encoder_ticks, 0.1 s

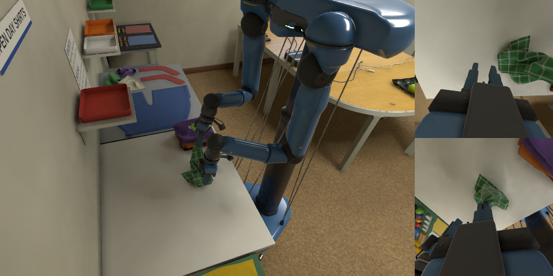R joints -29 -14 126 0 -92 69, 370 -59 193, 30 16 -94, -60 -74 -31, 2. L joints -17 -9 115 -1 -96 5, 398 123 146, 17 -3 -99, -20 -98 -1, 27. Torso joints 796. Base. Camera 621 760 1023, -25 -69 -68, -95 31 3
1723,1884,3485,2046,999,2830,2,1853,1941,3357,2032,956,2106,27,796,0,0,2048

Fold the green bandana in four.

1778,1876,3471,2071,1010,2768,0,1820,1937,3323,2034,969,2185,27,796,0,0,2048
